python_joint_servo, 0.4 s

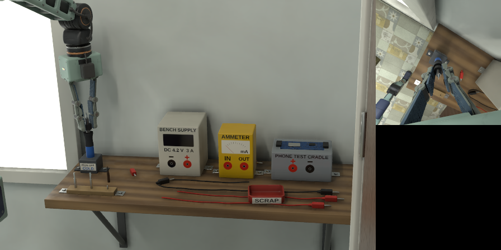R joints -16 59 -27 63 25 63 118, 673 18 141, 1 -1 -100, 77 -64 1, 20. Torso joints 413. Base. Camera -754 -712 664, 90 28 -33, 29 -96 -4
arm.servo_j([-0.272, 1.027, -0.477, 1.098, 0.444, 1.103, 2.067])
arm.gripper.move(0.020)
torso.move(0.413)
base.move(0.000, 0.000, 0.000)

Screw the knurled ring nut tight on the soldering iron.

arm.servo_j([-0.269, 1.023, -0.472, 1.100, 0.438, 1.102, 2.045])
arm.gripper.move(0.030)
